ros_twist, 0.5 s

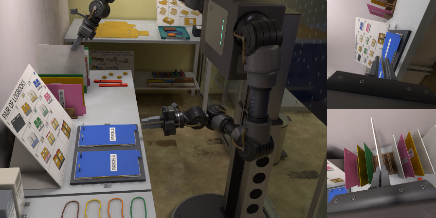R 671 -315 1104, 57 -4 -82, -7 -100 0, 2. L 405 68 911, 99 -6 -10, -10 1 -99, 14. Base. Camera 613 1293 1616, -20 -87 -46, -98 20 5

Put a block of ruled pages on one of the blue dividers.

right_twist: {linear: {x: -0.019, y: 0.073, z: 0.136}, angular: {x: 0.01, y: 0.00, z: -0.06}}
right_gripper: {position: 0.000}
left_twist: {linear: {x: 0.027, y: -0.044, z: 0.109}, angular: {x: -0.51, y: 0.06, z: -0.02}}
left_gripper: {position: 0.014}
cmd_vel: {linear: {x: 0.000, y: 0.000}, angular: {z: 0.000}}
